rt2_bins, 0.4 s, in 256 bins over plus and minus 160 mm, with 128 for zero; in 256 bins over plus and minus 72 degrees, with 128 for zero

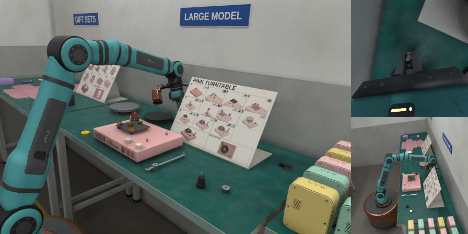R 639 573 64, 21 -4 -98, -20 -98 0, 15. Base. Camera 579 -756 460, 2 95 -30, 100 -1 3

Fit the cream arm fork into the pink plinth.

0 88 83 159 127 122 116 252 128 128 128
